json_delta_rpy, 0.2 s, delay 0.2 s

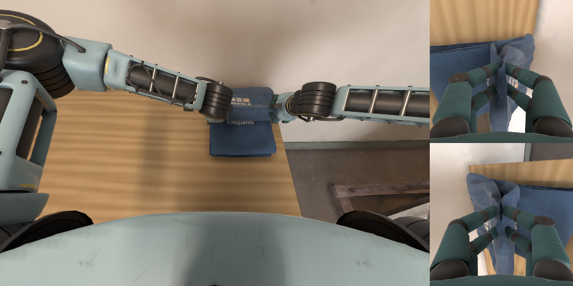R 492 -223 186, 57 1 -82, -82 -1 -57, 3, tips 18 -11 128, 19 8 128, -19 10 129, -19 -8 129. L 486 -2 185, 56 1 -83, 83 1 56, 0, tips 18 8 128, 19 -8 128, -19 -9 129, -19 9 129. Base. Head 0 62. Camera 118 -1 635, 47 0 -88, 0 -100 0

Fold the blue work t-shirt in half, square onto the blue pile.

{"right": {"position": {"x": -0.2, "y": 0.1, "z": -0.5}, "grip": 0.00}, "left": {"position": {"x": -0.1, "y": -0.1, "z": -0.3}}}
